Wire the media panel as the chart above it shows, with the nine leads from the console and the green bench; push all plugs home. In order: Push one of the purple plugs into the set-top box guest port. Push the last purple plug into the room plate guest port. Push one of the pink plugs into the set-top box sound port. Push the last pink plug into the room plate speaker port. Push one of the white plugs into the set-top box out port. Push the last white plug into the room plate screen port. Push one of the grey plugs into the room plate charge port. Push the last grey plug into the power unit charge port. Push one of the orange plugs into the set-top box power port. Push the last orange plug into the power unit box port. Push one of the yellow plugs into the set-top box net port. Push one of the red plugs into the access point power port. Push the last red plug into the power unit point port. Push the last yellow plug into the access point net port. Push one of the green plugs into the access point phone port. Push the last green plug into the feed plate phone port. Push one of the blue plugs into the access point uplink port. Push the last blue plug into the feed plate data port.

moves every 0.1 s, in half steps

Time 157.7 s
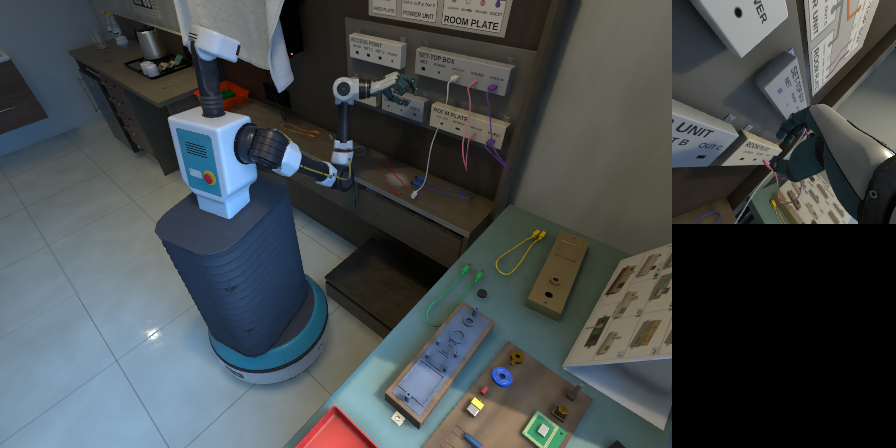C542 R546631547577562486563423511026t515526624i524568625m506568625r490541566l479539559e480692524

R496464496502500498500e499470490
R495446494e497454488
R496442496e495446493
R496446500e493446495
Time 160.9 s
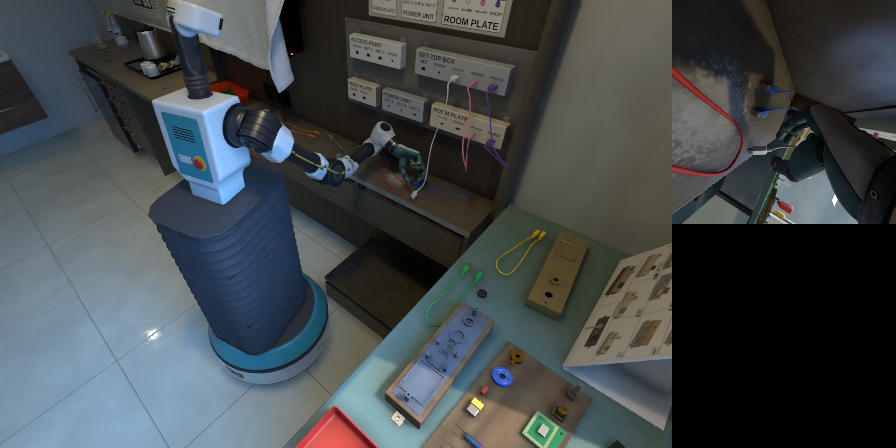C542 R552707534502546411599512509026t515526624i524568625m506568625r490541566l479539559e473680517

hold
R500508486
R503520472
R501526460500502498500
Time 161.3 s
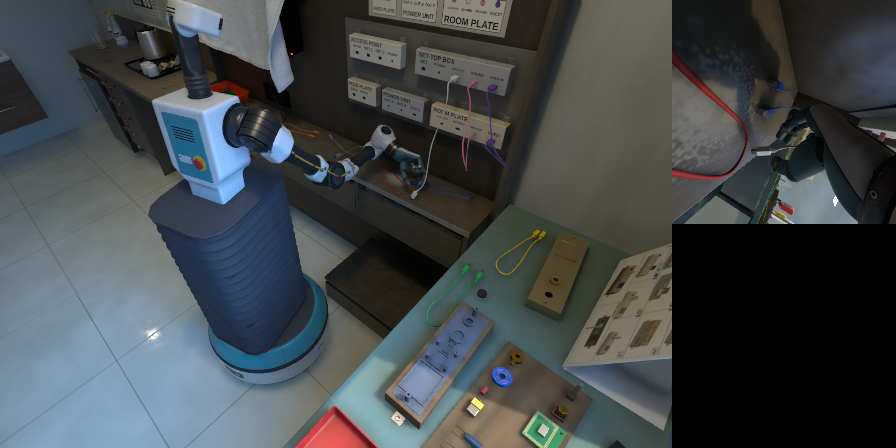C542 R553710530502546411599512509026t515526624i524568625m506568625r490541566l479539559e473682515

R499524458
R498518464
R499510474
R499502488
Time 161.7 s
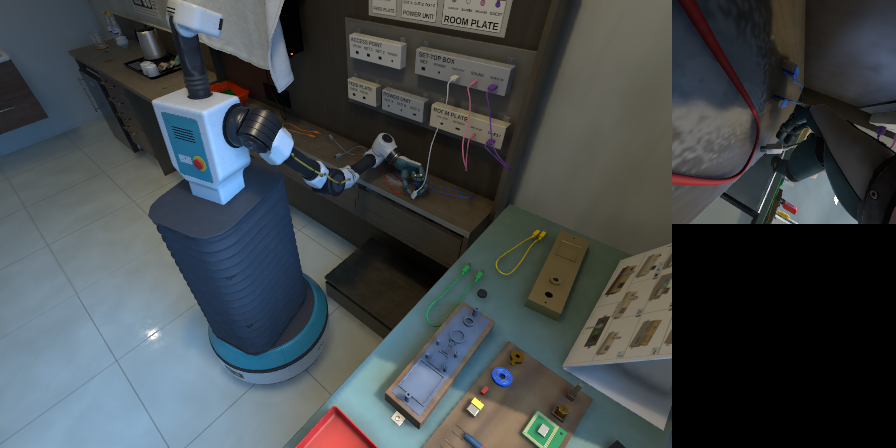C542 R553714524502546411599511508026t515526624i524568625m506568625r490541566l479539559e473685509

hold
hold
Rt500504500i500495500m500495500
hold
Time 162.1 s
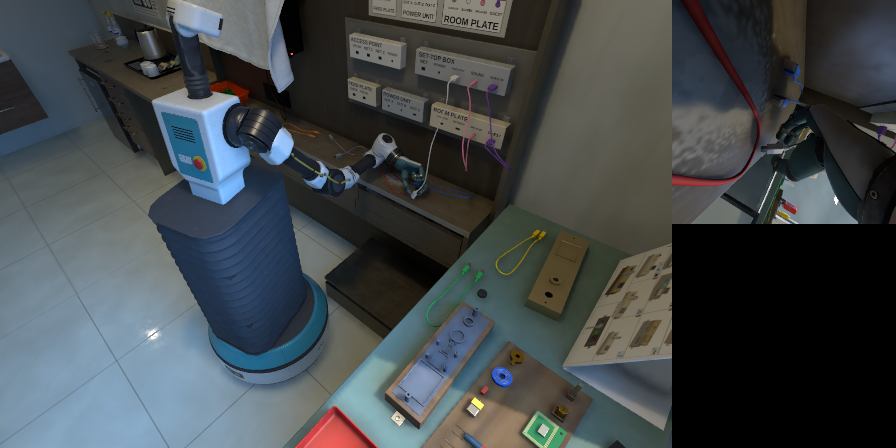C542 R553714524502546411599511508025t515527624i524567625m506567625r490541566l479539559e473685508

Ri500495500m500495500
Rt500503500i500495500m500495500
Rt500503500i500495500m500495500
Rt500503500i500494500m500495500
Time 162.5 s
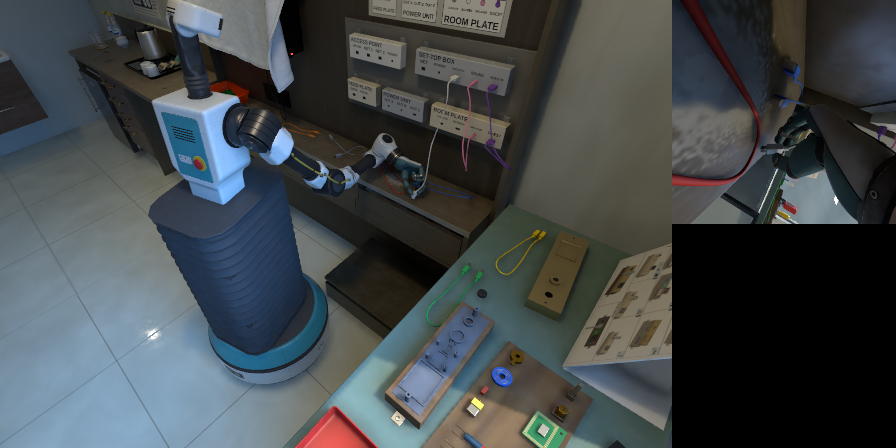C542 R553714524502546411599511508012t515532624i524559626m506559626r490541566l479539559e473685508

Rt500503501i500494500m500495500
Rt500503501i500494500m500494500
Rt500499500i500494500m500497500
Rt500508497i499497498m500497497r500500499
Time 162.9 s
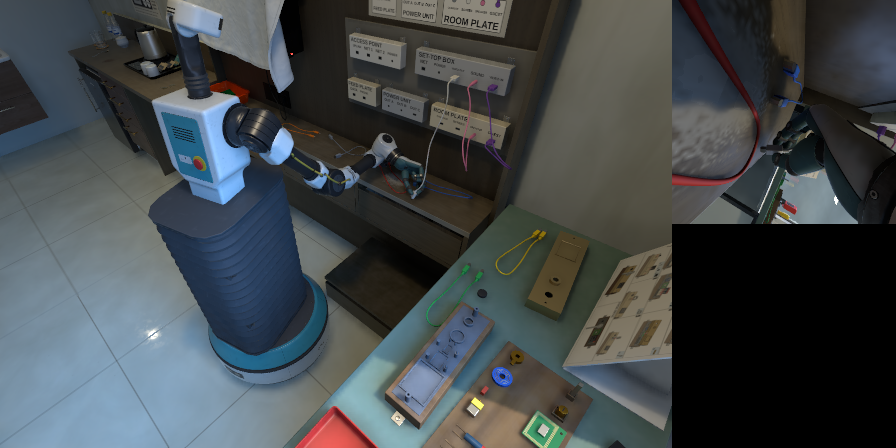C542 R553714524502546411599511508007t515532625i524554626m506555626r490541566l479539559e473685508

Rt501516494i498495497m500494496r500500497l500500498
Rt502523491i498493495m499492495l501500497
R498494498t502520492i498492496r500500497
R498488498t503520493i498490496m499490496r500500497l501501497
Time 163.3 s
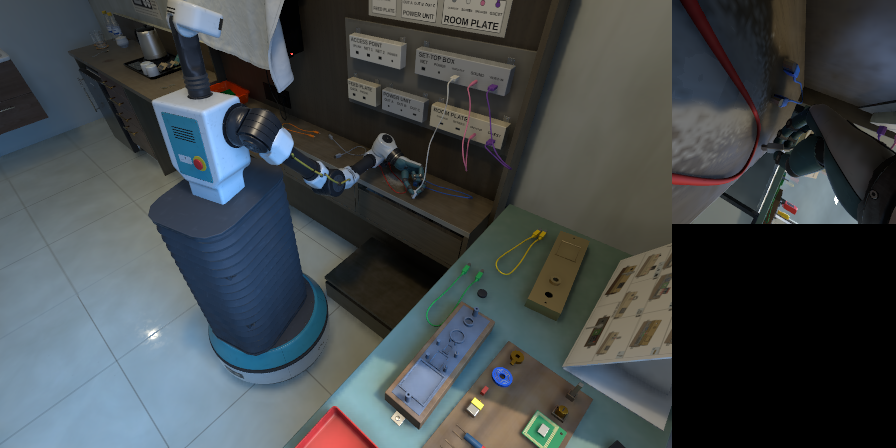C542 R553714524502546411599511508004t515536623i524554625m506555625r490540563l479539557e473685508

R498480500t502520493m500490495r500500497
R496468504r500500497l500500498
R497458508t502521492i497489496m499489495r500500497l500500498
R497454512t502522492l500500498
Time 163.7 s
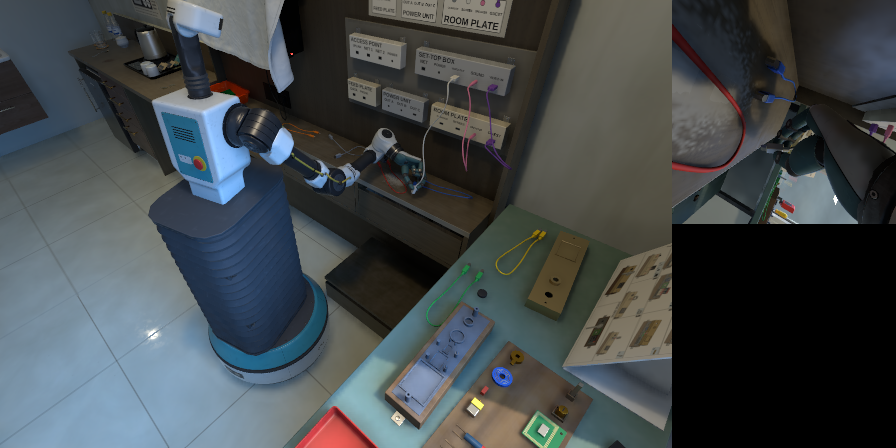C542 R553709525502546411599511508003t515536624i524554625m507555625r490540559l479540554e473684509

R497460510r500501498l500501498
R499474506i497488495r500501498
R498488502
hold
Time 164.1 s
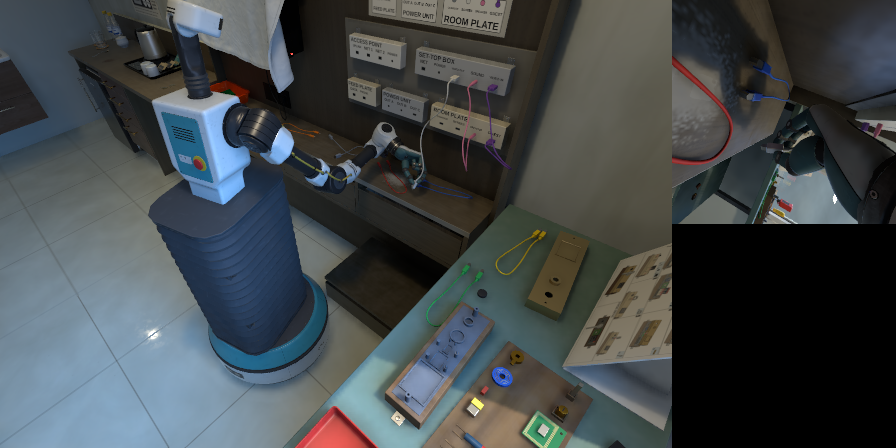C542 R553704526502546411599511508003t515536624i524554626m506554625r490541557l479540552e474683510

Rm500489494r499501499l500501499
hold
R493488505501502492500
R486472516503502475500
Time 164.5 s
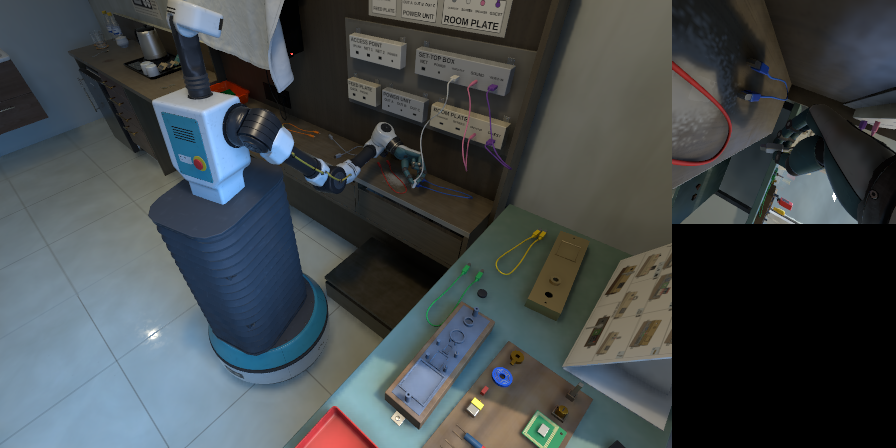C542 R553703527503547412599507507003t516535624i524554625m507554625r490542556l478541551e474683510

R482454522505502459500
R486440522506504447500
R491432513505506439500
R496428504505506437500
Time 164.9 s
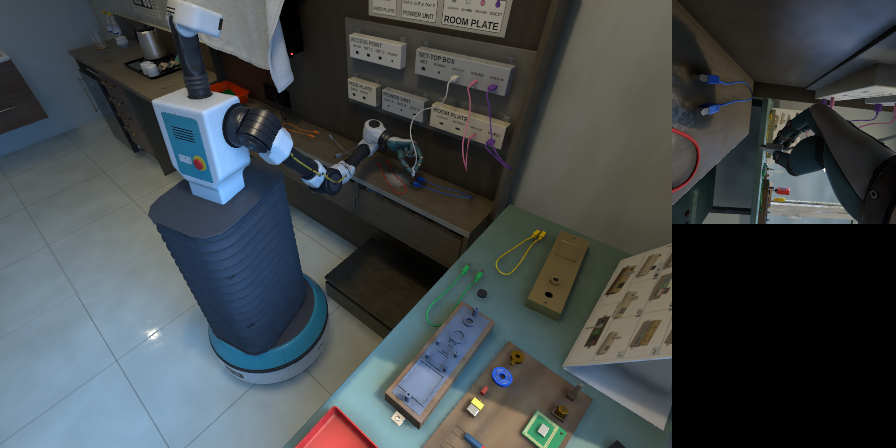C542 R551691531519546413595469504003t516535624i524554625m508554625r490542556l478541551e470685511

R500426500505504437500
R504424496505502435500
R502426496505500435500
R500428498505496435500
